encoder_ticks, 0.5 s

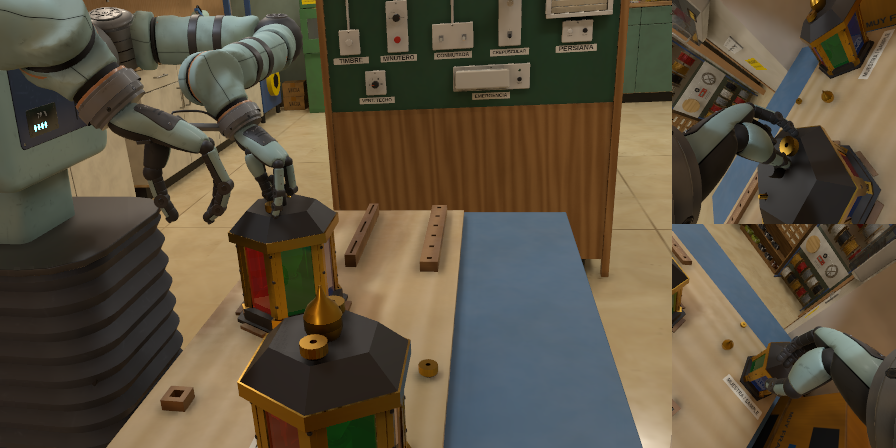R joints 116 100 -112 130 -121 57 -143, 432 -297 288, 0 0 -100, 99 16 0, 28, tips 13 19 104, 18 59 105, 3 59 105. L joints 85 34 -77 116 76 -96 112, 425 -34 200, 0 0 -100, -94 34 0, 7, tips -3 -26 105, 27 -53 106, 6 -38 62. Torso joints 289. Base. Camera 720 -859 491, -23 91 -35, 97 21 -8
3366,3183,779,3532,672,2692,424,28,13,19,104,18,59,105,3,59,105,3020,2436,1170,3364,2915,958,3326,7,-3,-26,105,27,-53,106,6,-38,62,289,0,0,2048

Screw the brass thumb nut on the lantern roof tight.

3366,3184,779,3532,672,2692,424,27,13,19,104,18,59,105,3,60,105,3020,2436,1171,3364,2915,959,3325,12,13,-24,104,13,-55,105,6,-38,62,289,0,0,2048
